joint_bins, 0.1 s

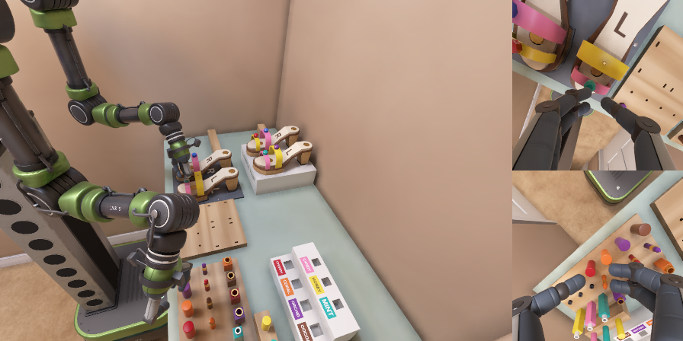R joints 37 -7 115 -41 -104 -103, 302 -473 949, 0 0 -100, 58 81 0, 28, tips 0 -24 129, 12 22 130, -12 22 131. L joints -36 -10 115 20 -71 149, 359 -27 931, 0 0 -100, 40 -92 0, 13, tips 0 13 146, 12 -17 149, -12 -17 149. Torso joints 735. Base. Camera 389 -747 1539, 25 72 -64, 96 -29 5

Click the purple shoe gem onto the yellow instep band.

128 128 128 128 128 128 58 128 128 128 128 128 128 128 128 128 117 132 122 122 132 136 55 128 130 128 128 126 128 128 126 128 128 128 128 128
